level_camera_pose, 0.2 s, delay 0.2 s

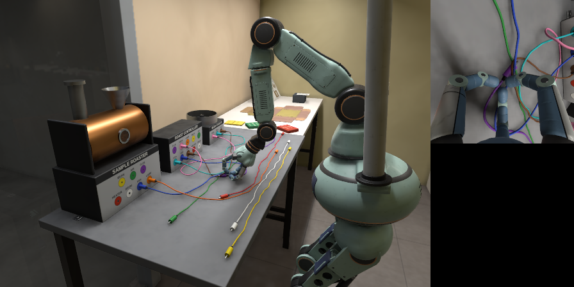R 51 526 1069, -57 81 11, -24 -30 93, 12, tips 0 -15 132, 12 7 133, -11 7 132. Base. Camera 534, 0 34 94, 100 1 0
R513631517443581511476470593012t500500500i500500500m500500500 B500500500

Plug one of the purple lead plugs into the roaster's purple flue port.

R511633517442581511476471593003t500505500i496497500m502497501
